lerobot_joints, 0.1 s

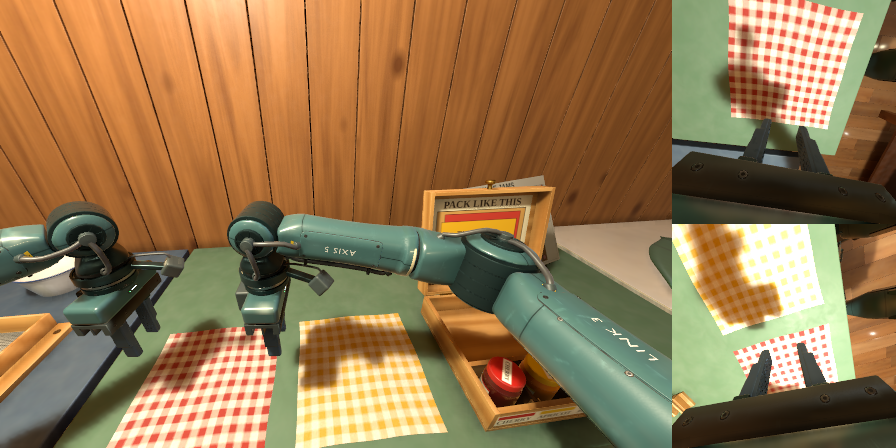R joints 87 0 -82 85 -94 98 -4, 404 86 149, -1 -1 -100, -100 1 0, 36. L joints 87 68 -81 113 -88 96 -46, 410 313 152, 0 0 -100, -100 2 0, 36. Torso joints 356. Base. Camera 120 -3 513, 88 -3 -46, -4 -100 0
{"right_j1.pos": 86.8, "right_j2.pos": -0.4, "right_j3.pos": -81.8, "right_j4.pos": 85.0, "right_j5.pos": -93.6, "right_j6.pos": 98.3, "right_j7.pos": -4.4, "right_grip.pos": 33, "left_j1.pos": 86.5, "left_j2.pos": 67.8, "left_j3.pos": -80.5, "left_j4.pos": 112.7, "left_j5.pos": -88.5, "left_j6.pos": 96.4, "left_j7.pos": -46.2, "left_grip.pos": 33, "t1.pos": 356.4, "forward.pos": 0.0, "left.pos": 0.0, "turn_left.pos": 0.0}

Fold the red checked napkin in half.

{"right_j1.pos": 86.8, "right_j2.pos": -0.2, "right_j3.pos": -81.7, "right_j4.pos": 85.1, "right_j5.pos": -93.6, "right_j6.pos": 98.2, "right_j7.pos": -4.5, "right_grip.pos": 33, "left_j1.pos": 86.6, "left_j2.pos": 67.6, "left_j3.pos": -80.6, "left_j4.pos": 112.5, "left_j5.pos": -88.5, "left_j6.pos": 96.5, "left_j7.pos": -46.1, "left_grip.pos": 33, "t1.pos": 356.4, "forward.pos": -7.0, "left.pos": 8.7, "turn_left.pos": 3.0}
